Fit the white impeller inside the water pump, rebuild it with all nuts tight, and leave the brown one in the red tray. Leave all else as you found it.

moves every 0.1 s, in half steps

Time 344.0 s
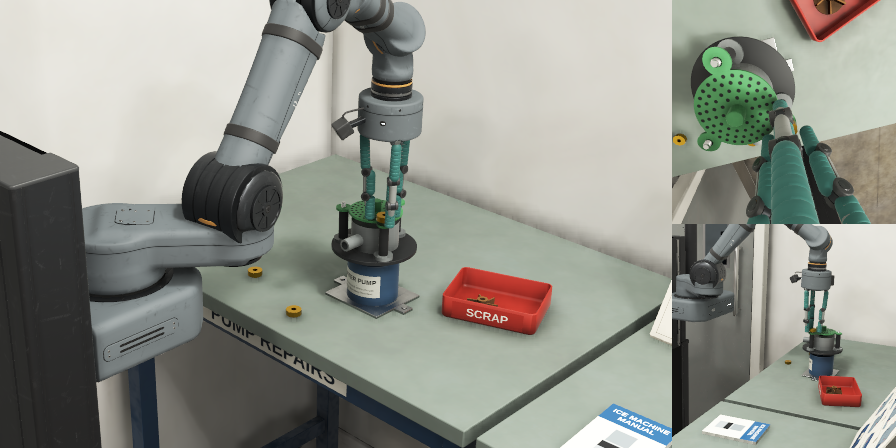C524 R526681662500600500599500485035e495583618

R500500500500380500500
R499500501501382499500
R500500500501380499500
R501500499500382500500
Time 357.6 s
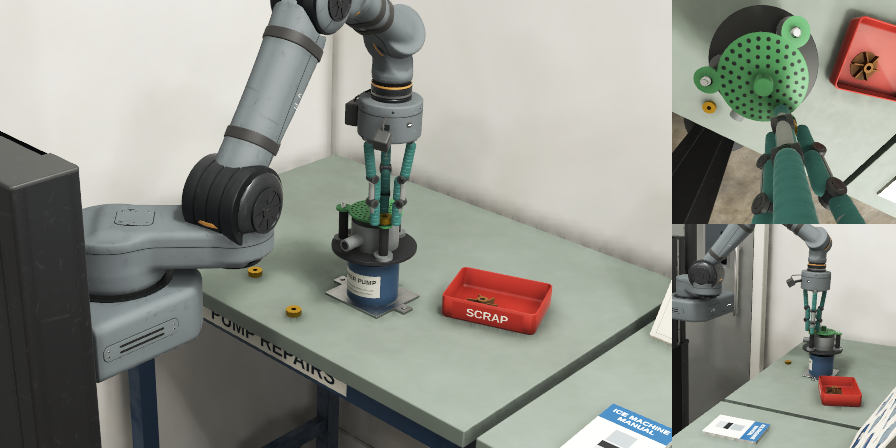C524 R525682662500600500590500544023e496584618

R501500501499618499500
R501500501499620501500
R501500501500620500500e503502500
R501500501500620500500
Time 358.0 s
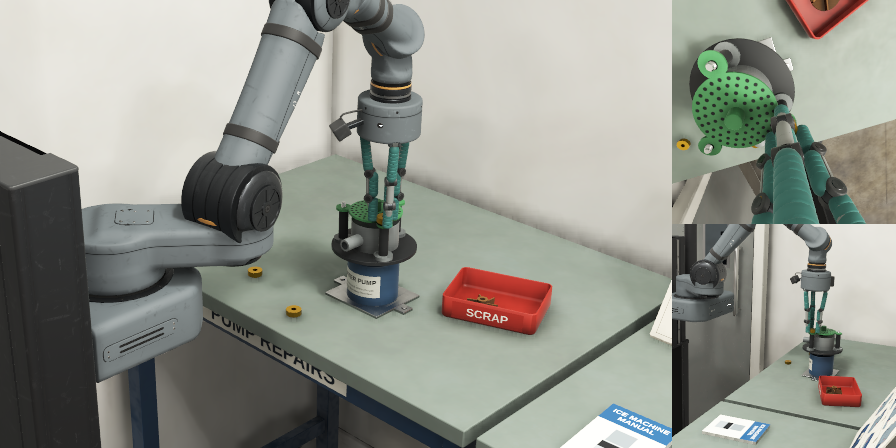C524 R525682662500600500591500458023e495583618

R503500500500618500500
R503500500499620501500
R503500500499620501500
R503500500500618500500
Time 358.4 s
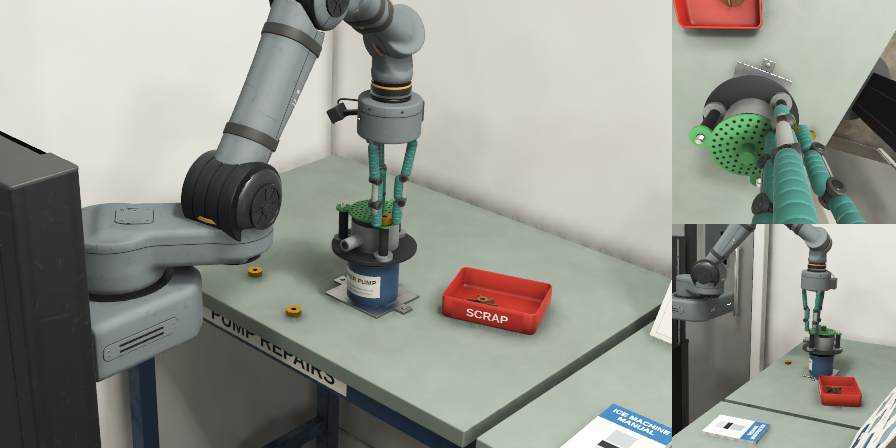C524 R525682662500600500523500403023e495583619

R503500500499618499500
R503500500499618499500
R503500500499620499500
R503500500497620500500
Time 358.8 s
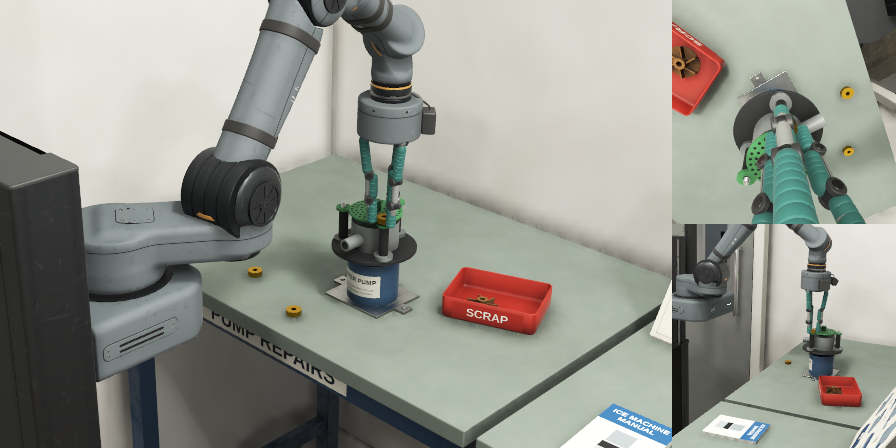C524 R525682662500600501439501421023e494582620

R503500500497620500500e500502503
R501500499497622500500
R501500499500618500500
R501500499500598500500
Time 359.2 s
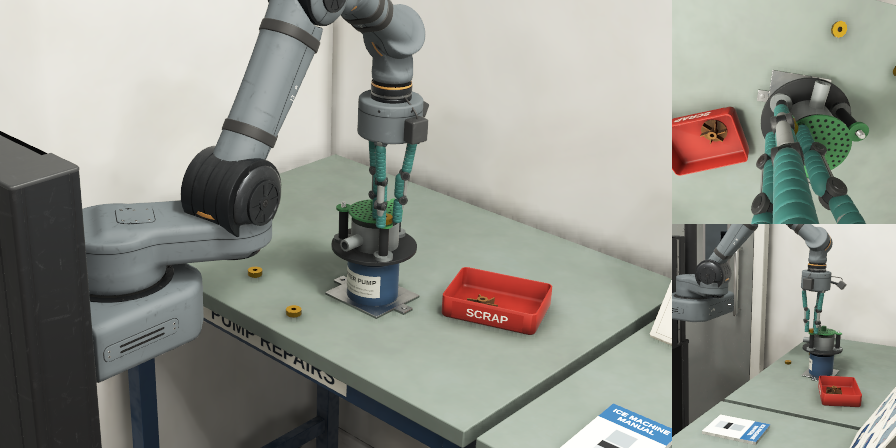C524 R526682662500600500400500496024e494581621

R500500500500576500500
R501500501500568500500
R501500501500564500500
R503500500499542501500
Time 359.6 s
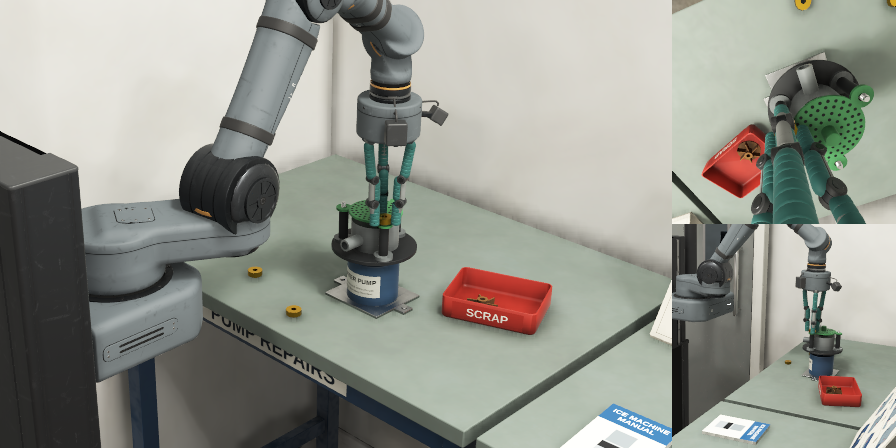C524 R525682662500600501409500542024e493581621

hold
hold
hold
R501500499499500499513
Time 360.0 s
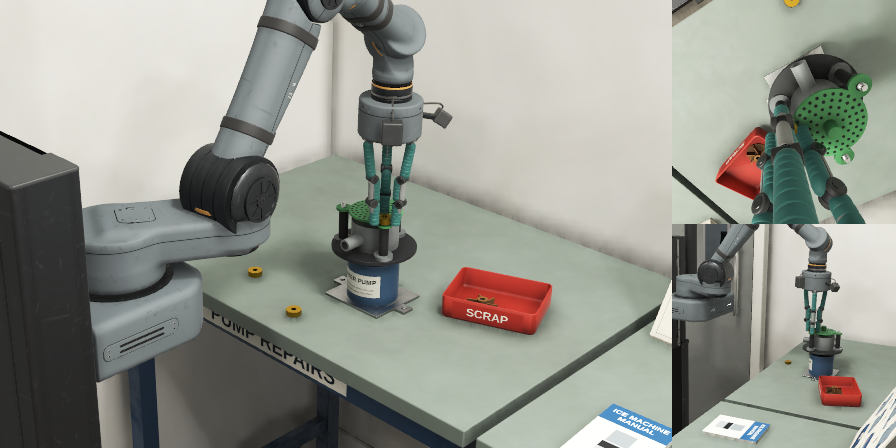C524 R525682663499600500413499550023e494581621

hold
hold
hold
hold
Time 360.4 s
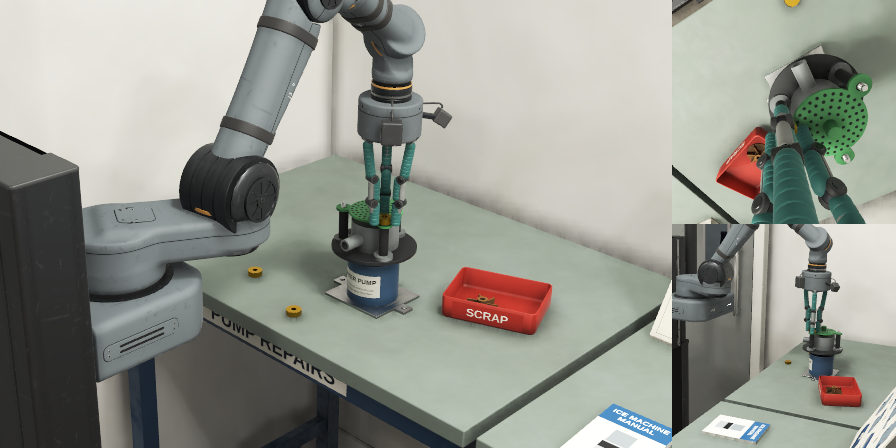C524 R525682663500600500413500550024e494581622

hold
R500500500500500500500
hold
R499482501
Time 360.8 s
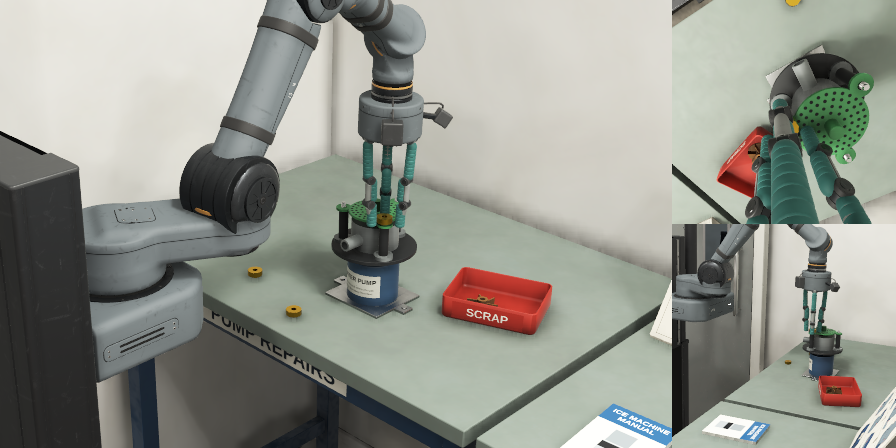C524 R526682662500600500413500550036e494581622

R500452500
R489446498500476500500
R469466496500434500500
R445494495500406500503
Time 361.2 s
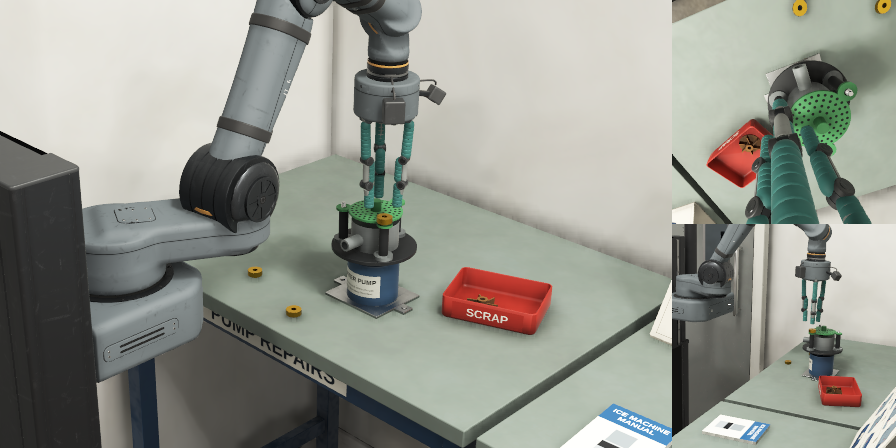C524 R523673662500600500404500529036e490578618

R420518492500398500500
R406538487500396500500
R406554487500396500500e474496490
R419570488500398503500
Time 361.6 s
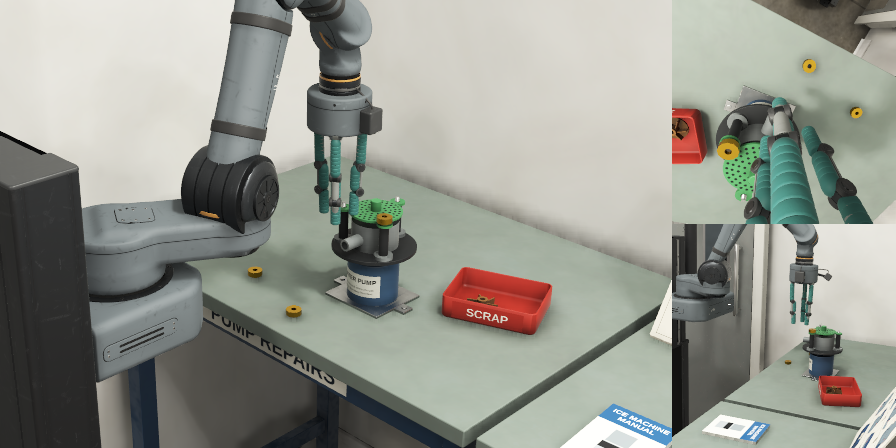C524 R504680660501600500412501453039e482575615

R429586489500396503500
R444594492500398503500
R457600496500398503500
R473598497501396501500
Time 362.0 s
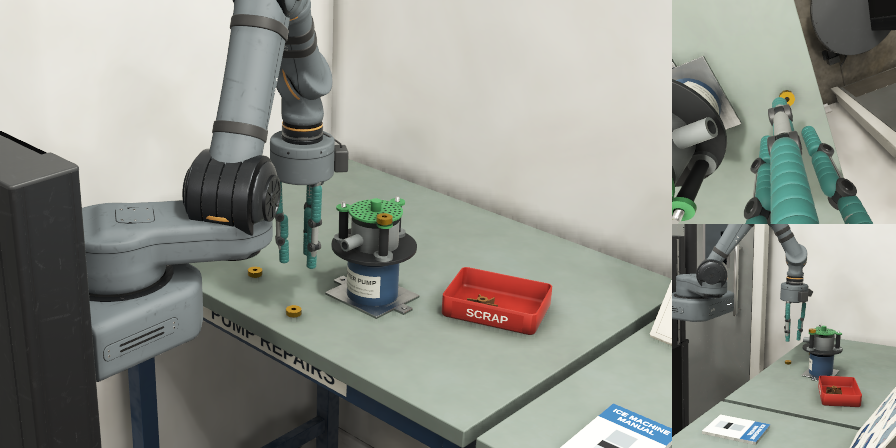C524 R491701658500600499472500404039e481580624

R487586496501398501500
R497558497501422501500
R500524500501462501500
R500504500
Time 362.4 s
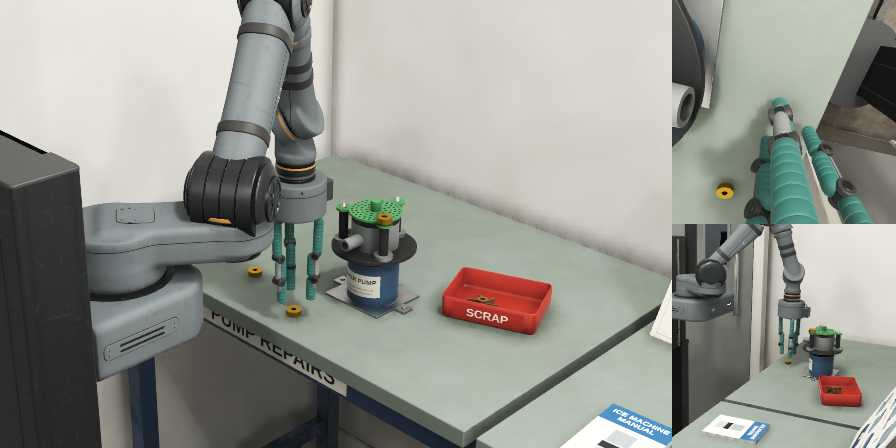C524 R489714658500600500528500404039e483587632

hold
hold
R500520500500502500497
R500540500
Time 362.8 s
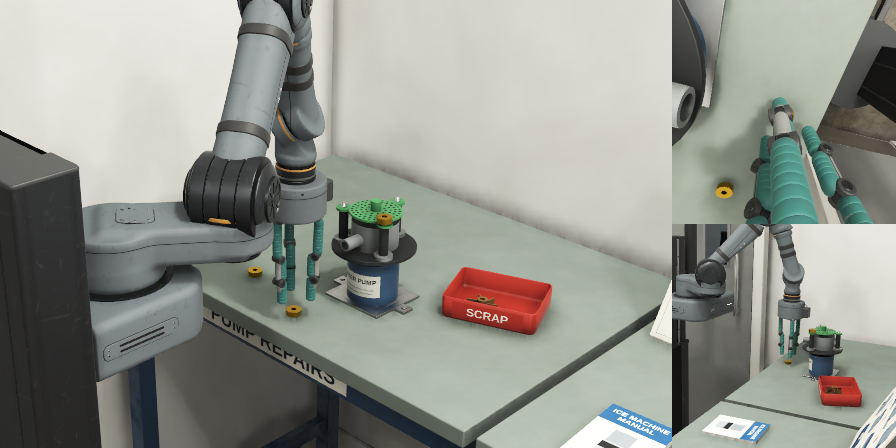C524 R489715658500600500527500404038e483588633

R499542501
R499532501
R500516500
R500504500
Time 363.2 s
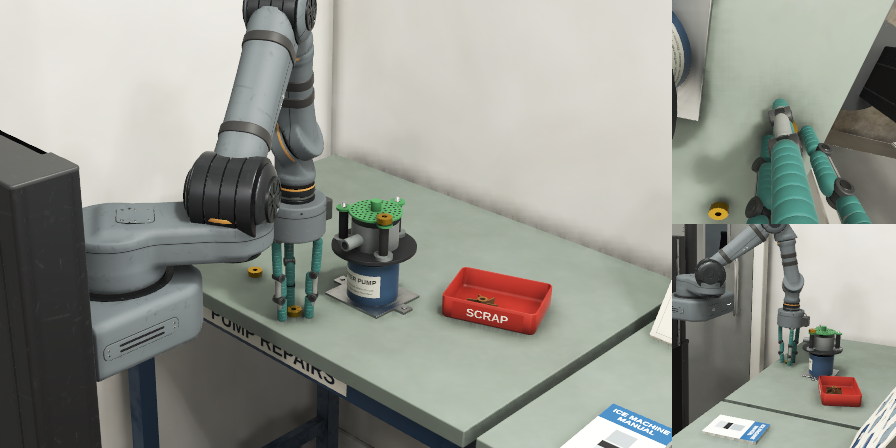C524 R489722658500600500527500404036e484594638

R500500500
hold
R500500500500500500480
hold
hold
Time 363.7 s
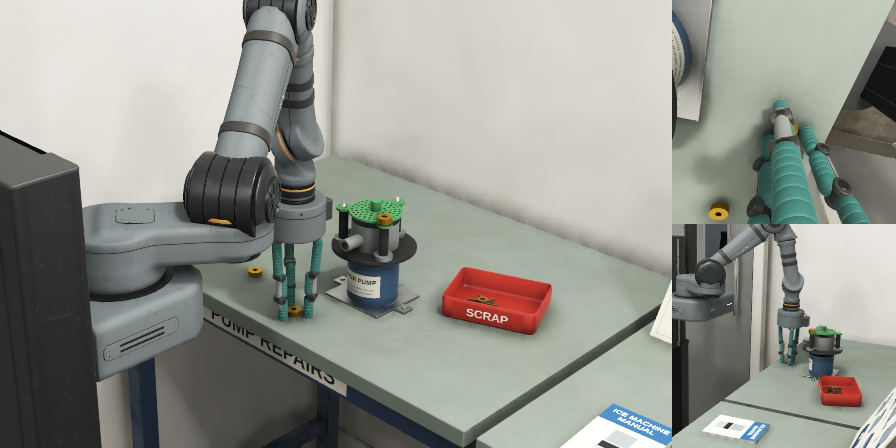C524 R489722658500600500527500404030e484594638

hold
hold
hold
hold
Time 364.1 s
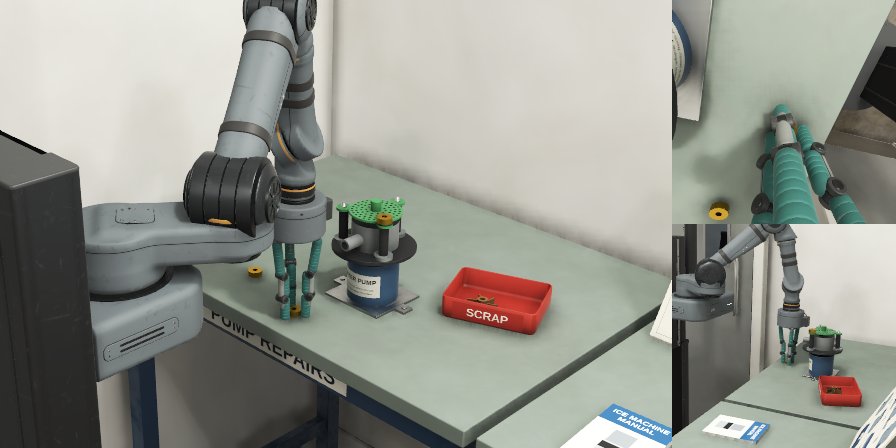C524 R489722658500600500527500404024e484594638

R500500500500500500490
R500498500
R500490500
R500478500500492500500
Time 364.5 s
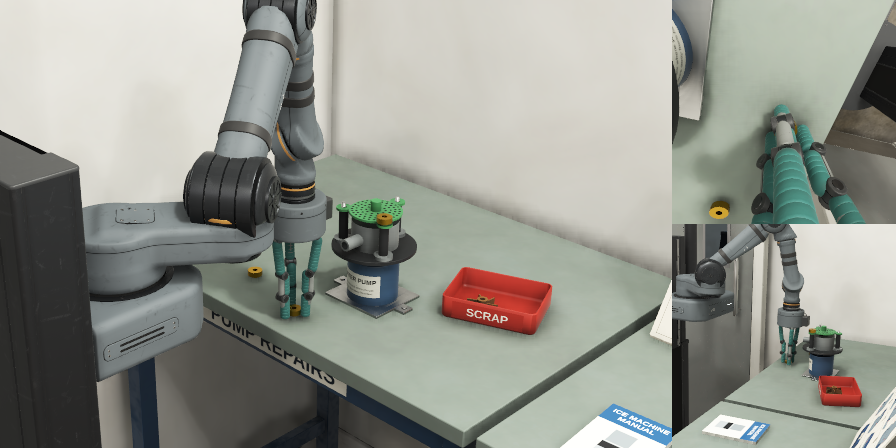C524 R489721658500600500527500404023e484593637

R500462500500454500500
R501448501500416500500
R504434504500400500500
R509426508500394500500
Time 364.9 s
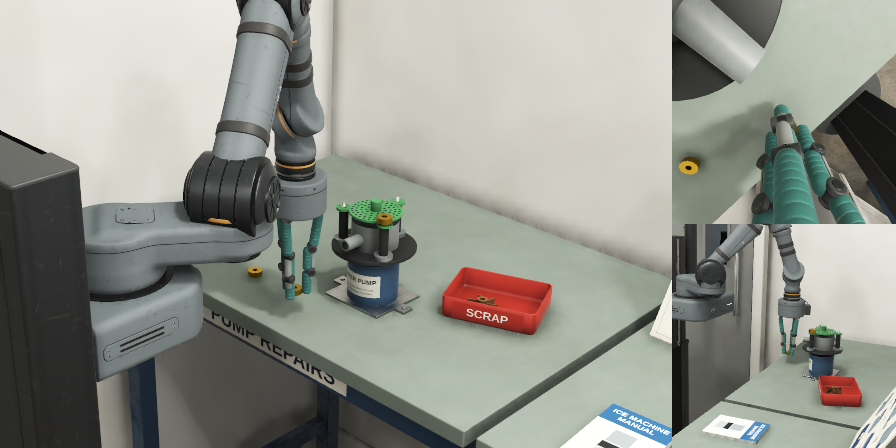C524 R489710658500600501572500430023e482585630

R512426514499394501500
R516428518499396501500
R521428522500394500500
R524430527500394500500
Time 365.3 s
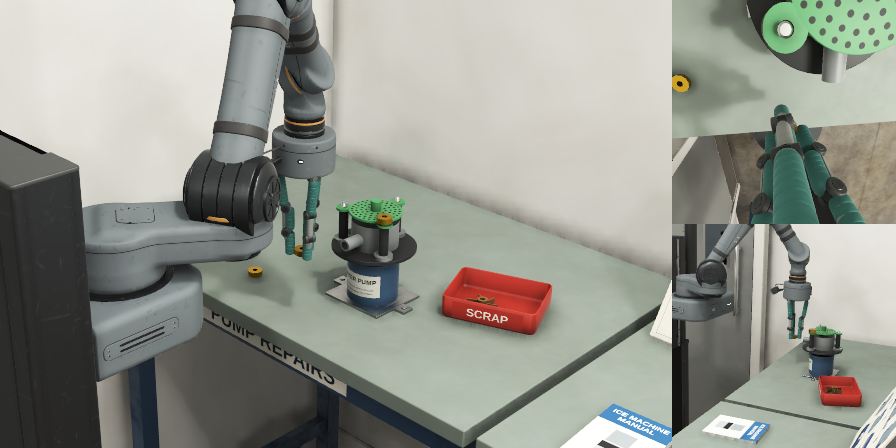C524 R493694662500600501600500503023e481579621

R530434533500394500500
R534438537500394500500
R539444541500394500500
R541452541501394499500
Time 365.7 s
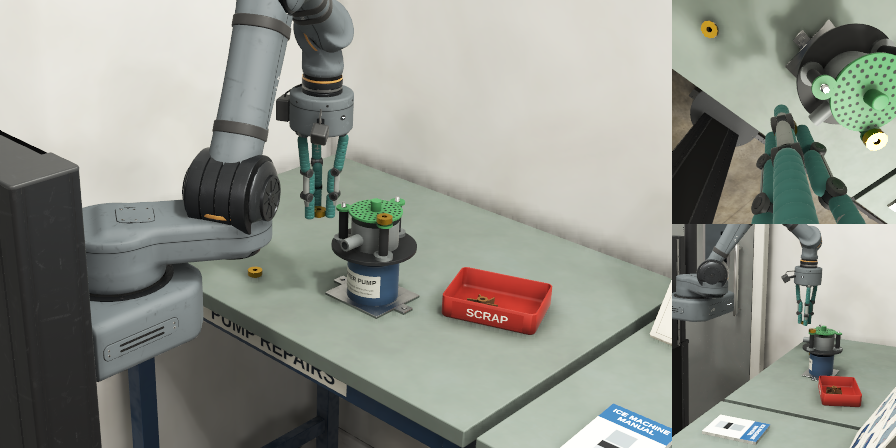C524 R500680669499600500567500574023e482578621

R541464541501396499500
R538474538501396499500
R530488533500396500500
R521500522501402499500
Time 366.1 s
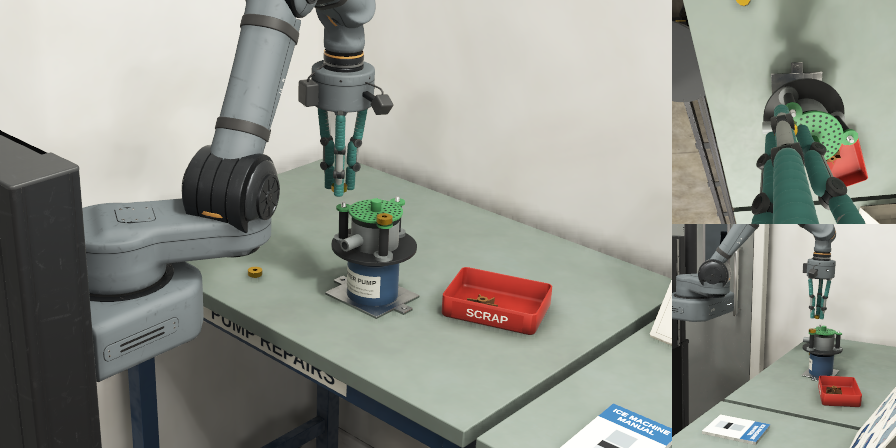C524 R508674677500600500496500600023e486581626

R510512512501438499500
R503516503501478499500
R500514500
R500510500
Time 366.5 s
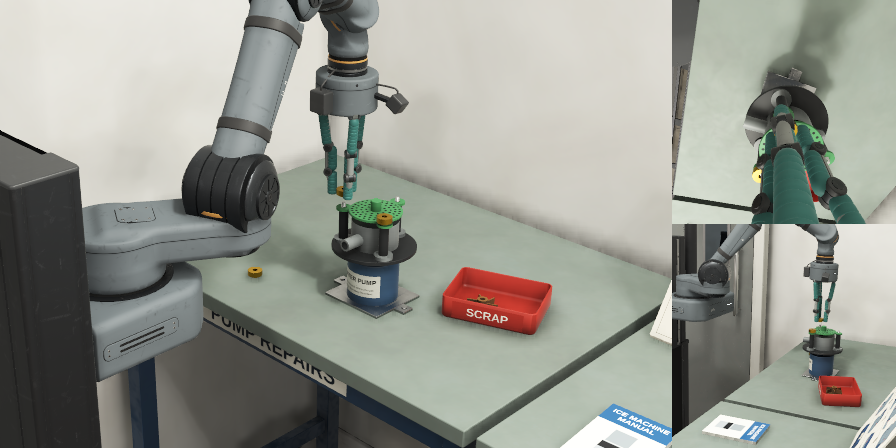C524 R509677678500600500468500595023e487583628

hold
hold
hold
hold
R500506500
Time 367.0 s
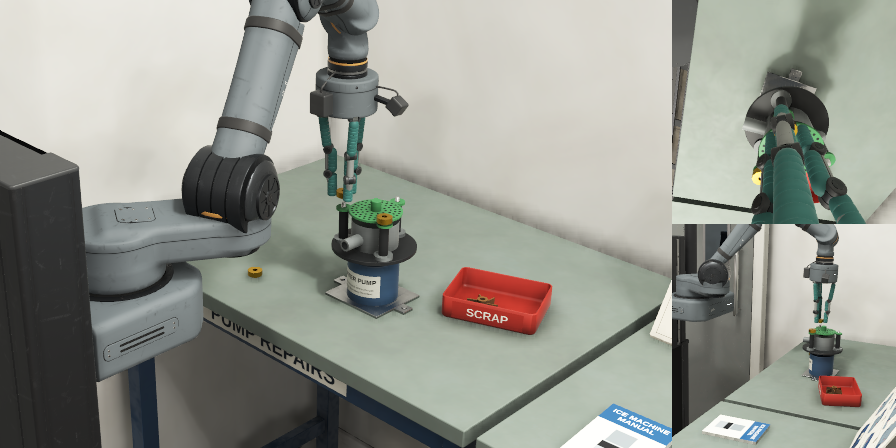C524 R509677678500600500469500595023e487583628

R500512500
R500516500
R500514500
R500508500
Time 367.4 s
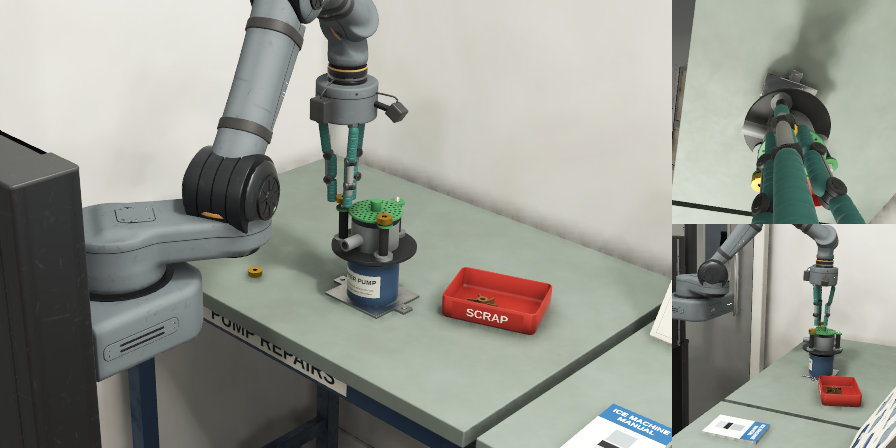C524 R509680679500600500469500595023e487584629

hold
hold
R501502499500550500500e503506497
R501502499499600501500
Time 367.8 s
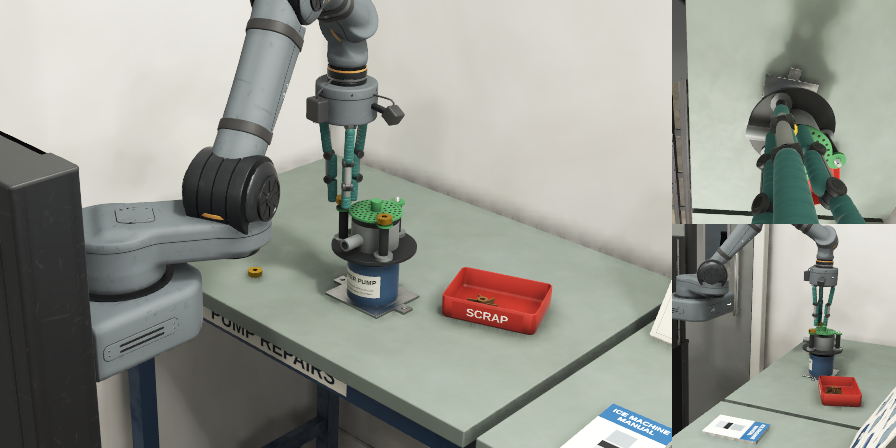C524 R509681679500600500494500600023e487584629

R501502499499618501500
R500502500500618500500
R500502500500620500500
R500502500499618501500
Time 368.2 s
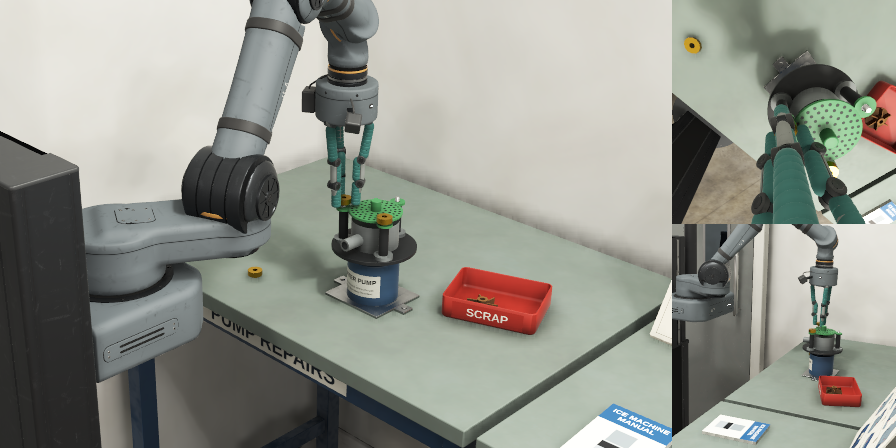C524 R509681679500600501573499568023e487584629

R500502500499620501500
R500502500499620501500
R500502500499618501500
R500502500499620501500
